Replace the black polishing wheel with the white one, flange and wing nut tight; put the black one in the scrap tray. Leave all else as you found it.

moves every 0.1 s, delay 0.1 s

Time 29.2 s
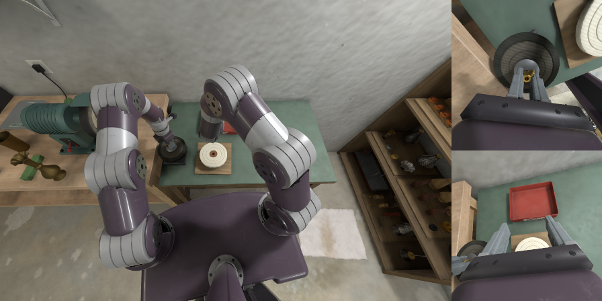C561 R486664379500568573600500500075e504562314 L430690361500600499578499437017e437576322

hold
hold
L500486496
L500474492499501498500
L497475475497503492500
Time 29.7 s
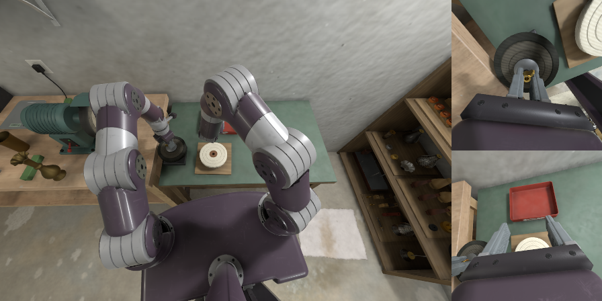C561 R486664379500568573600500500075e504562314 L430688360500600500578500437017e437574321

R499499498 L494483459494505486500
R488503493500497500500 L493490452494505483500
R474508488500494500500 L495492452496505482500
R462512483500491500500 L498492456500505481500
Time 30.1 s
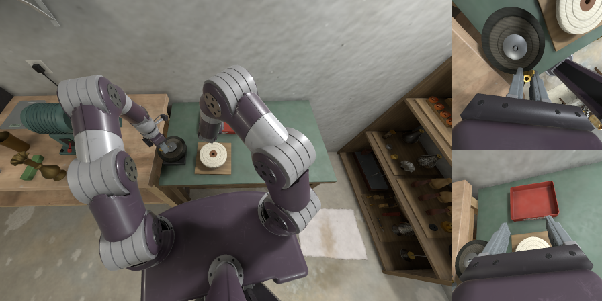C561 R484665378499568573600500502075e502562314 L428680347517598494573483433017e429566314

R454515479500489500500 L501490461504505481500
R450516477500489501500 L502489467508503483500
R449516476500488501500 L502488472511502484500
R449516476500487501500 L502488477514501487500
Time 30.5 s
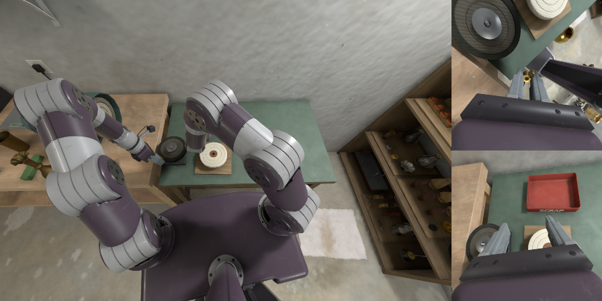C561 R466671370489568573599500515075e493569310 L428677331541591498562470427017e419562305

R450516477499488501500 L501488482516500490500
R453515478499488501500 L498489484517498493500
R457513480500489501500 L495490486518497496500
R467509484500492501500 L493491488518497500500
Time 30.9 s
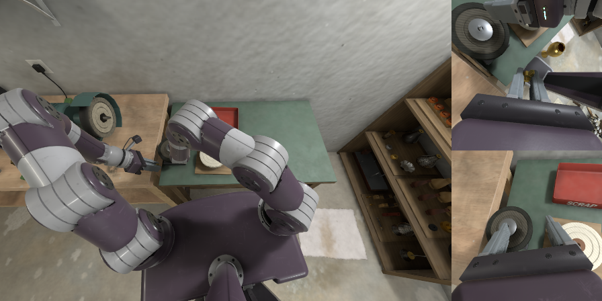C561 R444679361477568569595500532075e483577305 L427672323554582518558479422017e411560295

R478506489500494501500 L490491489518496504500
R489502494 L488493487516495507500
R496500497 L486495486515495509500
R499499498500499500500 L486497485512495511500
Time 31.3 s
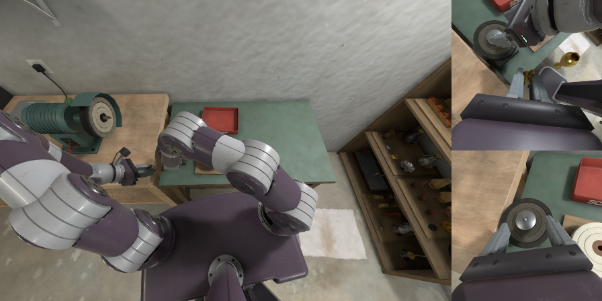C561 R434682356471568567592500540075e479581302 L422669318549576542564502423017e408558283

L485498485510495512500
L489498488507496510500
L493499492505497507500
L496499496
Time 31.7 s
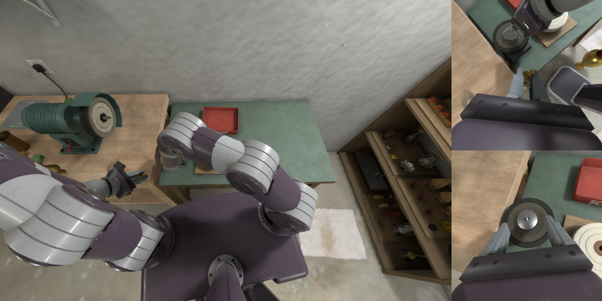C561 R433682356470568567591500541075e479582302 L416668312533575557567524430017e408557273

hold
L501499499500500501500
hold
hold
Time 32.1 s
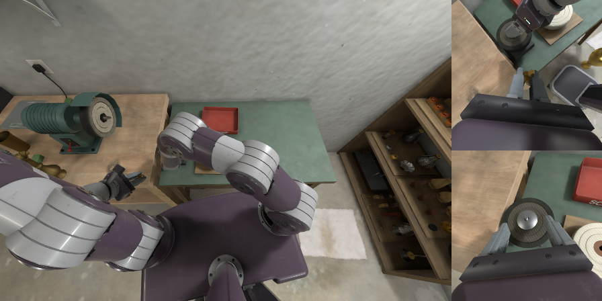C561 R433682356470568567591500541075e479582302 L414668311530575559567528431017e408557271

R498506505
R495513511
R493517515
R493518517
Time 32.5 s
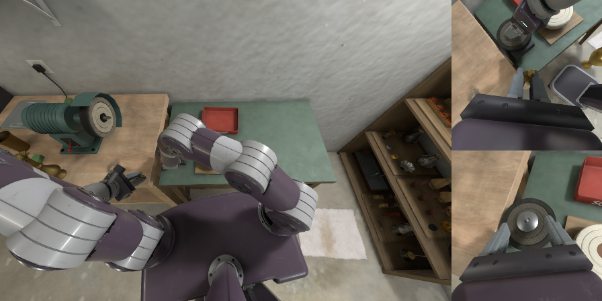C561 R432685359470568567591500541075e478585304 L414668311529575559567528431017e408557272

R494516514
R497512509
R499506504
hold
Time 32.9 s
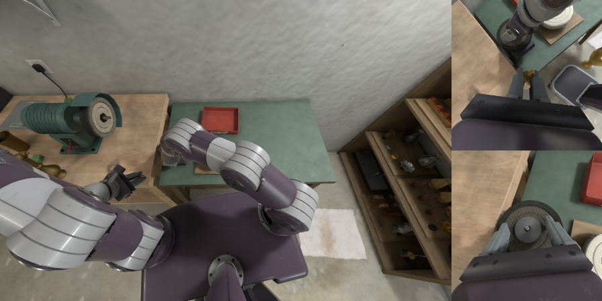C561 R429692364471568567592500540075e477593307 L415668311530575559567528431017e408557271

hold
R501498500500500501460
R501499500500500501460
R501499500500500500460
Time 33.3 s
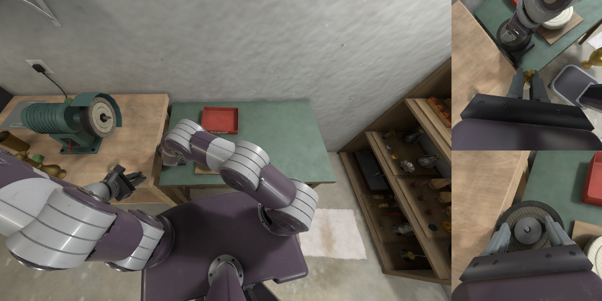C561 R429692365470568567591500541057e477594308 L415668311530575559567528431017e408557271

R501499499500500500490
R501499499500500500490
R501499499500500500490
hold
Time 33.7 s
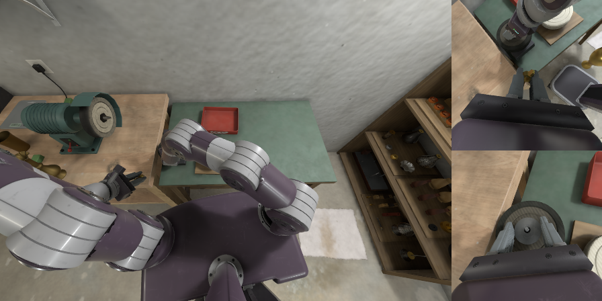C561 R429692365470568567591500540055e477594308 L415668311530575559567528431017e408557271

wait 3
R501487500
R502474500
R511469505500502500500
R523474510500504500500
